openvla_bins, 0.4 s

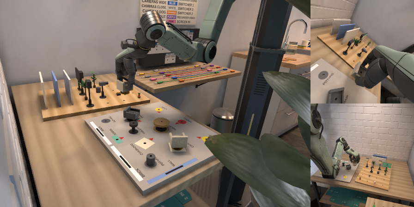R -120 -80 828, -8 91 41, -63 -36 68, 26, tips 20 25 149, 20 86 150, 8 54 75, -13 51 67. Base. Camera 397, 5 -92 -40

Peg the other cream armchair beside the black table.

155 158 68 128 112 122 24 128 128 128 128 128 128 128 128 128 128 128 128 128 128 128
